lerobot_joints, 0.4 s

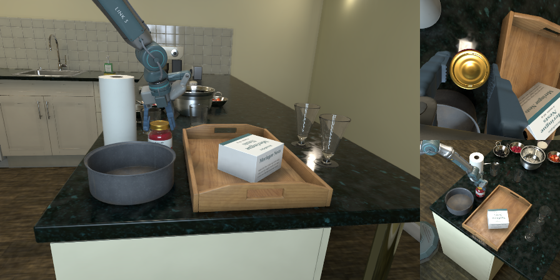R joints 25 54 84 20 22 115, 702 -279 113, 38 -4 -92, 35 -92 19, 70. Torso joints 463. Camera -119 -709 383, 89 31 -33, 34 -94 4
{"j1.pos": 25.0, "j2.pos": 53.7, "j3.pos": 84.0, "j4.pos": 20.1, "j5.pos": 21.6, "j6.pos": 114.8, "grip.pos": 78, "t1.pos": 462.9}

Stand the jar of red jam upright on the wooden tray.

{"j1.pos": 25.0, "j2.pos": 52.6, "j3.pos": 84.3, "j4.pos": 19.4, "j5.pos": 22.5, "j6.pos": 115.6, "grip.pos": 64, "t1.pos": 462.9}
